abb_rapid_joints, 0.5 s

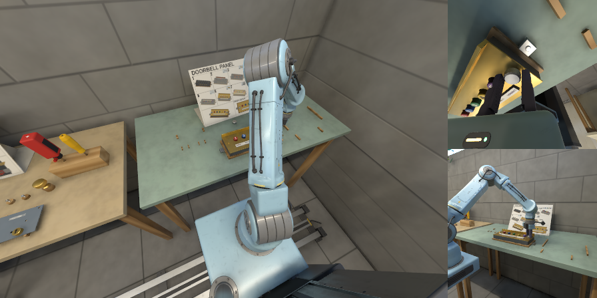R joints 12 38 -41 107 20 55 130, 430 -325 62, 1 0 -100, -59 -81 0, 31. Torso joints 475. Base. Camera 10 156 615, 57 -23 -79, -38 -93 0
MoveAbsJ [12.4,38.1,-41.3,106.7,19.5,55.3,129.8], vmax, fine, tool0;
g_MoveTo 31.4;
Set_torso [474.6];
Set_base [0.0,0.0,0.0];

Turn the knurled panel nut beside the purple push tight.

MoveAbsJ [24.5,35.0,-22.2,103.9,5.4,51.2,81.9], vmax, fine, tool0;
Set_torso [475.7];
Set_base [0.0,-0.1,0.0];
